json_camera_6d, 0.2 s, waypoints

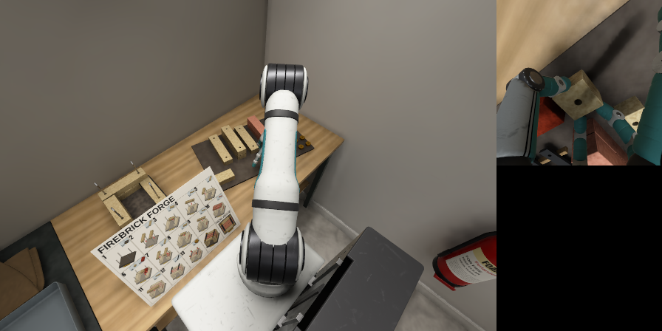R 107 -61 1112, 0 61 79, -48 -70 53, 47, tips 0 -30 145, 111 -36 129, 17 27 146, -17 27 146, -111 -36 131. Base. Camera 900, 0 -61 -80
{"arm": {"position": [0.107, -0.061, 1.112], "rotation": [-0.877, 0.379, -0.294, -0.480, -0.696, 0.534], "gripper": 0.047, "thumb": [0.000, -0.030, 0.145], "index": [0.111, -0.036, 0.129], "middle": [0.017, 0.027, 0.146], "ring": [-0.017, 0.027, 0.146], "little": [-0.111, -0.036, 0.131]}, "base": [0.000, 0.000, 0.000]}

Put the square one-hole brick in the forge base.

{"arm": {"position": [0.092, -0.080, 1.074], "rotation": [-0.873, 0.387, -0.296, -0.488, -0.696, 0.527], "gripper": 0.033, "thumb": [0.000, 0.000, 0.127], "index": [0.111, -0.036, 0.129], "middle": [0.003, 0.001, 0.131], "ring": [-0.002, 0.002, 0.131], "little": [-0.110, -0.036, 0.131]}, "base": [0.000, 0.000, 0.000]}
